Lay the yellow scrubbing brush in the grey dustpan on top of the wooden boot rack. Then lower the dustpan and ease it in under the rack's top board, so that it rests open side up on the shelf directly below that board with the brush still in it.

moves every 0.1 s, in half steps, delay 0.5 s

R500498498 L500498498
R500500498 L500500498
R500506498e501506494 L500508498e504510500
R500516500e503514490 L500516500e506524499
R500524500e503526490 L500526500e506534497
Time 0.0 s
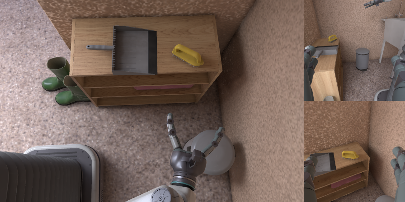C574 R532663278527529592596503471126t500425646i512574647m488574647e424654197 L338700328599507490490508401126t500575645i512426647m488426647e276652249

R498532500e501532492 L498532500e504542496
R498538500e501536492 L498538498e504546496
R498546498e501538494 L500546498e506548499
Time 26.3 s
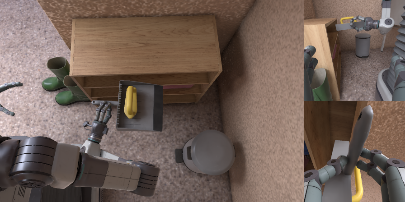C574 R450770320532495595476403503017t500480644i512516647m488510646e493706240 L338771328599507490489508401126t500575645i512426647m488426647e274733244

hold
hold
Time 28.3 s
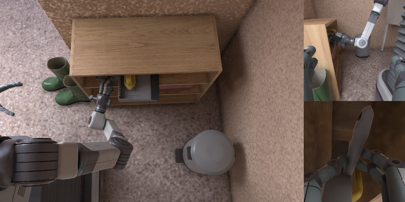C574 R447791364527486595473404493017t500480644i512516647m488511646e468726262 L338771328599507490490508401126t500575645i512426647m488426647e274733244

R495498551500498498500
R496500541496496500500
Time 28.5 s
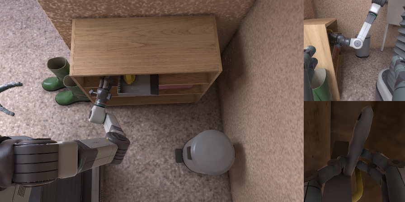C574 R446791371526485595473404492017t500480644i512516647m488511646e465727267 L338771328599507490490508401126t500575645i512426647m488426647e274733244

R497502528492496503500
R499504516488496505500
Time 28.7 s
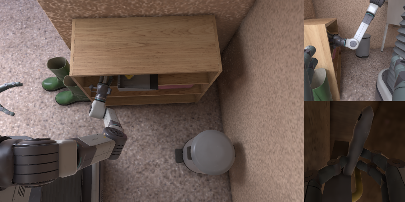C574 R446791379526485595473404492017t500480644i512516647m488511646e462727272 L338771328599507490490508401126t500575645i512426647m488426647e274733244

R501502508485496509500
R502502502481496514500i500469483
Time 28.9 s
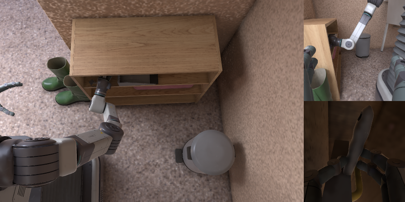C574 R445792385526485595473404492017t500480644i512516647m488511646e458727277 L338771328599507490490508401126t500575645i512426647m488426647e274733244

R500504498477494514500
R500504498477492514500
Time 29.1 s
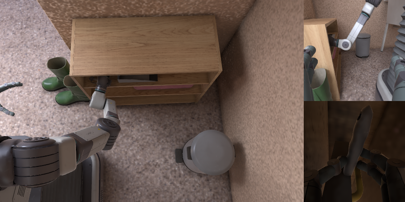C574 R444792390525487596475404493017t500480644i512516647m488511646e456727280 L338771328599507490489508401126t500575645i512426647m488426647e274733244

R502504498479492514500
R502502498481494514500t500532484i500473485m500482492e532482497
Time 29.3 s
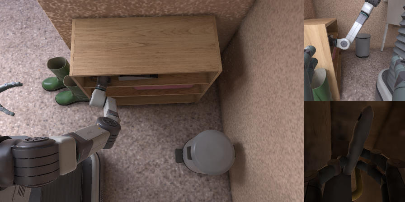C574 R444793393523492597478403497017t500480644i512516647m488511646e457726281 L338771328599507490489508401126t500575645i512426647m488426647e274733244

R500502498483494514500
R500502500485496513500t500533482i500475487m500483493
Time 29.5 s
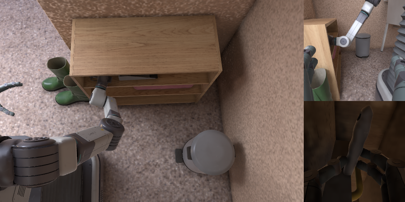C574 R445794393522500597484401504016t500480644i512516646m488511646e461725279 L338771328599507490489508401126t500575645i512426647m488426647e274733244

R500502500487496509500
R500500500492498505500t500533483i500477489
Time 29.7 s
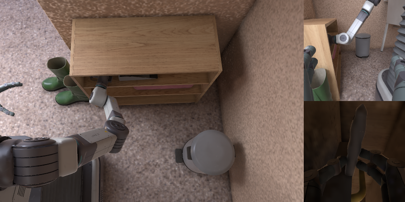C574 R444795393519510598489401512016t500479645i512514645m488510645e466724277 L338771328599507490490508401126t500575645i512426647m488426647e274733244

R500498498
hold
